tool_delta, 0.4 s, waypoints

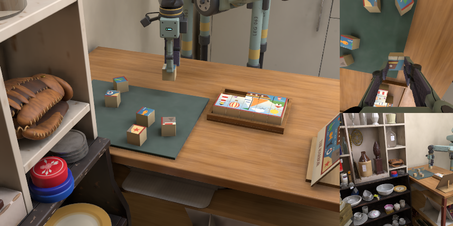R -1 538 1175, 0 100 0, 13 0 99, 37. Base. Camera 657, 0 52 86, 100 1 0

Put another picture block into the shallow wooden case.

R412493506501499419495 B500500500
